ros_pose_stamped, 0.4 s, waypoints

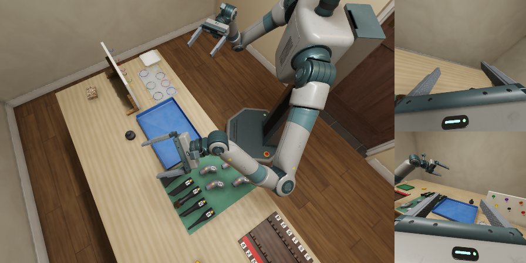R 527 13 352, 48 86 -19, 87 -50 -7, 128. L 646 593 327, 91 23 -35, 41 -67 62, 128. Camera 449 768 995, 6 -42 -90, -99 -12 -1
right_pose: {position: {x: 0.5274, y: 0.0125, z: 0.3521}, orientation: {x: -0.678, y: -0.367, z: -0.536, w: 0.342}}
right_gripper: {position: 0.1280}
left_pose: {position: {x: 0.6459, y: 0.5935, z: 0.3268}, orientation: {x: 0.728, y: 0.383, z: 0.554, w: 0.133}}
left_gripper: {position: 0.1280}

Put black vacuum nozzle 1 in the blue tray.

right_pose: {position: {x: 0.5273, y: 0.0124, z: 0.3520}, orientation: {x: -0.678, y: -0.367, z: -0.537, w: 0.342}}
left_pose: {position: {x: 0.5516, y: 0.6003, z: 0.2120}, orientation: {x: 0.844, y: 0.339, z: 0.410, w: -0.075}}
